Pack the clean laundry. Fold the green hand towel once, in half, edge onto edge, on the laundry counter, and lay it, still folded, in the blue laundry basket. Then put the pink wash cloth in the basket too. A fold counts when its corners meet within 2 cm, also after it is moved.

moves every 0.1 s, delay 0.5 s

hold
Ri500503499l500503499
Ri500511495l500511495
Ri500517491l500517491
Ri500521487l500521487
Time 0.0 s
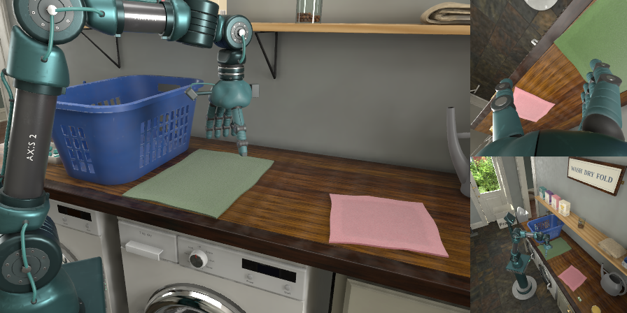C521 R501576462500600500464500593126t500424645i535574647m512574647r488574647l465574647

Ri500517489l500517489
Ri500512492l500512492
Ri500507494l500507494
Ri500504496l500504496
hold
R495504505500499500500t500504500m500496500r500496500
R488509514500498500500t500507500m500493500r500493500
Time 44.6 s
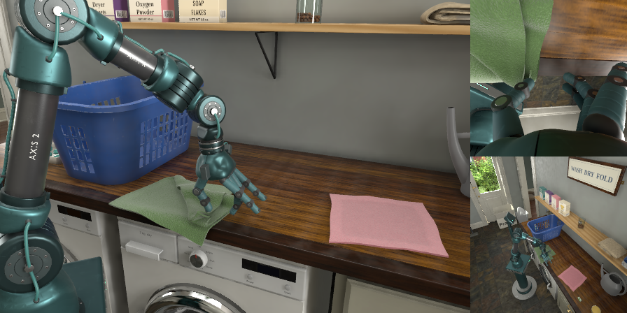C521 R495618455513599496594486470050t500464644i535601631m512533647r488533647l465602629

R487493519501502503500t500505500m500495500r500495500
R481492532502503505500i500502498m500495500r500495500
R477494540503504507500t500505500m500495500r500495500
R479499543503506507500t500503500i500502498m500498500r500498500
R483504541502506506500t500510498i500499500m500493499r500493499l500497503
R489512529502504504500t500502500i500502498m500499500r500499500l500501500
R494517516t500505499i500502498m500496499r500496499l500499501
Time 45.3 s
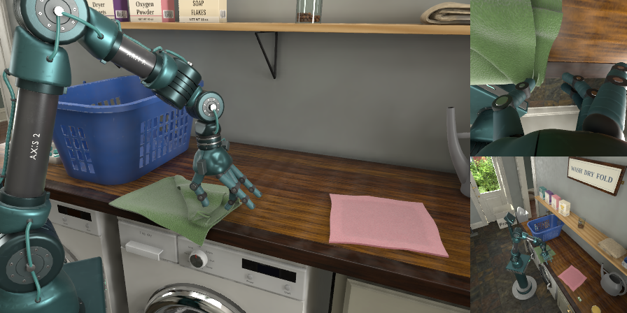C521 R490615463509600497594491467044t500467644i535601631m512529647r488529647l465602629

R498519506t500499500i500506494m500502500r500502500l500501499
R500517502i500504496l500501499
R500511500r500502501
Rm500501501
Rm500501501
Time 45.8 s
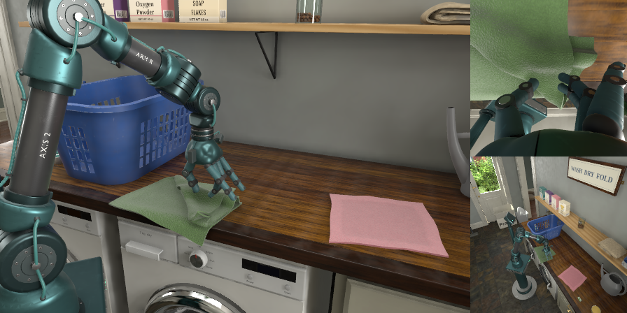C521 R482618480501600500592499460033t500473644i535598633m512524646r488524646l465602630

hold
Ri500504496
R500502499
R500503499
R500502500
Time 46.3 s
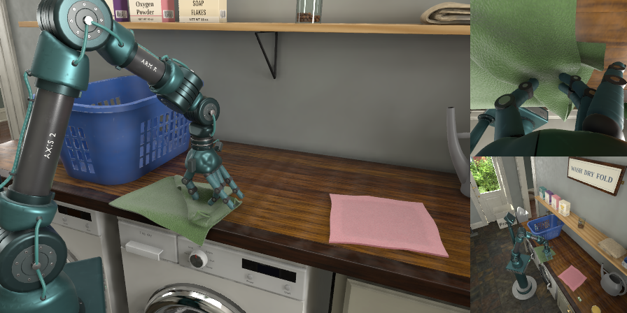C521 R482623481501600500592500460035t500472644i535598633m512526646r488526647l465601630

Ri500504496
R502501502t500499501
R505501503
R510501506500499501500
R515500509500498501500
R520500512500497500500i500504497
R523501514500497500500
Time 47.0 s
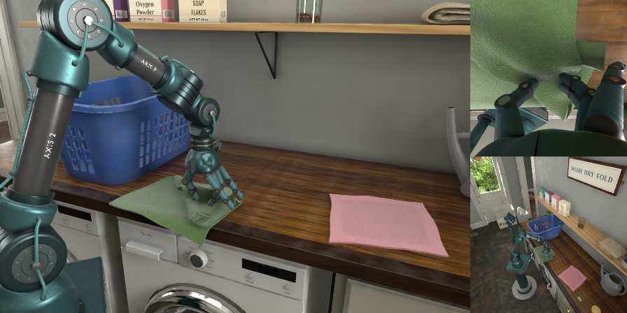C521 R482624481501600500592500460035t500472644i535597634m512526646r488526647l465601630

R525501515500497500500t500501500
R526501515500497500500i500504496m500501500
R526501515500497499500
R527501516500497499500i500504497
R524501515500497500500t500501499
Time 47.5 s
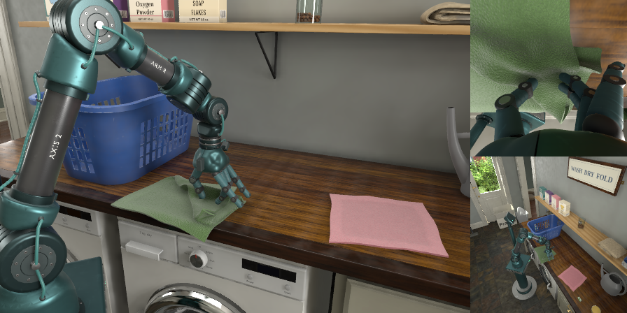C521 R488624484500600500593500462036t500471645i535597634m512526647r488526647l465601630

R521501512500497500500r500501499
R516501509i500501499
R512501507501498499500
R507501504r500501500
R502500502500500500500
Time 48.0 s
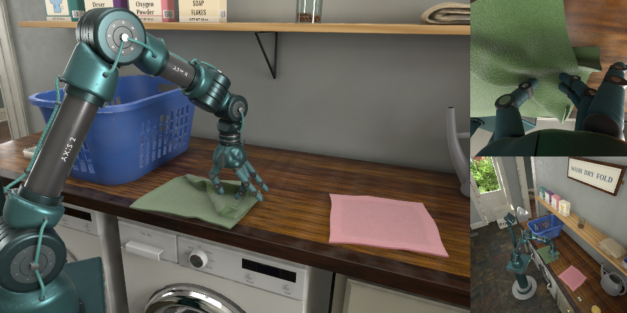C521 R501624492500600500595500468036t500472645i535599632m512526647r488526647l465601630

Rr500501501
hold
Rt500499501m500502501r500501501
R500494500t500496501m500505501r500503501
R500483500m500505500r500504500
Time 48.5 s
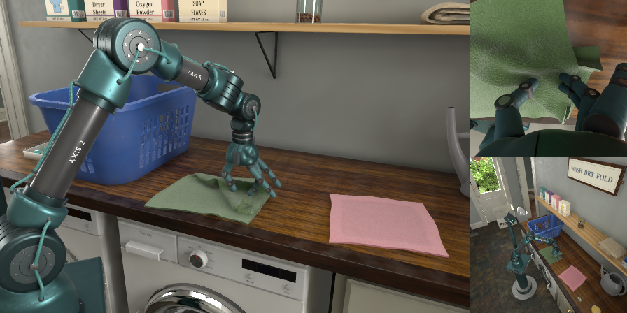C521 R509624497500600500596500472036t500472644i535603629m512526647r488526646l465601630

R501474504500499500500t500496500r500503500
R502471510500498499500t500498500m500500499r500501500
R503474523500497499500
R504480537499495498500r500499500
R507491545499492498500m500499500
R510501546500490497500
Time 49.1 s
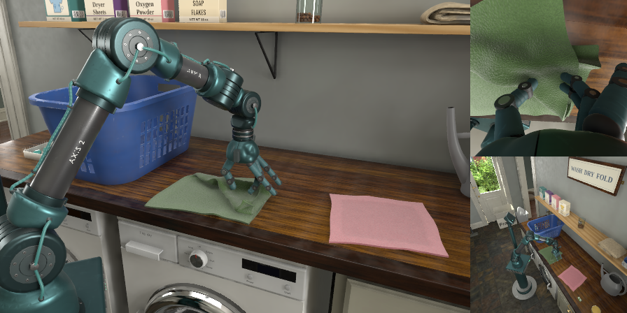C521 R509621497500600500596500471040t500470644i535602629m512529647r488529647l465601630

R512508538500490498500
R510509527500492498500
R507507514500495499500
R503503506
hold
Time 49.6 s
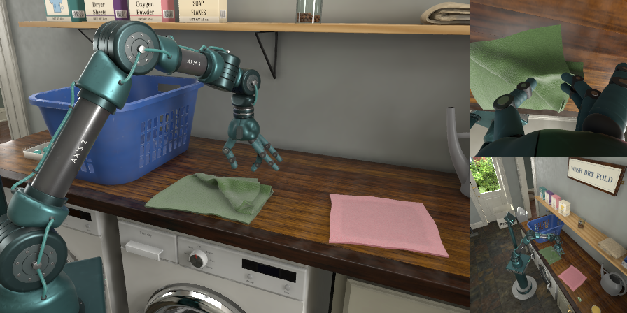C521 R511610511503600499598497479043t500469644i535602629m512530646r488529647l465601630

hold
R500502500t500501500r500499500
R499509502500501500500t500502500l500501499
R497518503t500505499i500498502m500497500r500496499l500500499
R497523504500501500500t500501500i500500499m500499500r500499500l500501499
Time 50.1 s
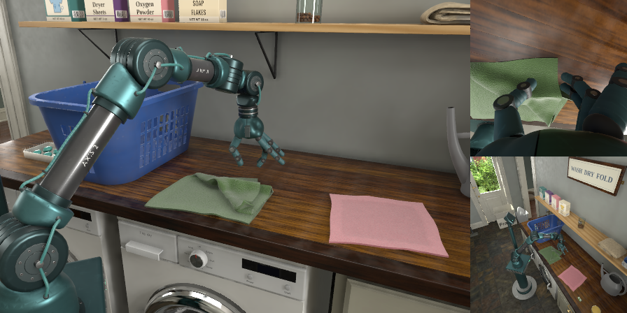C521 R515613523505600499599495490042t500469644i535602629m512529646r488529647l465601630

R498524503m500499500l500503497
R499521502l500503498
R499516501i500504497l500504496
R499509500i500504496l500503497
R500503500l500502498
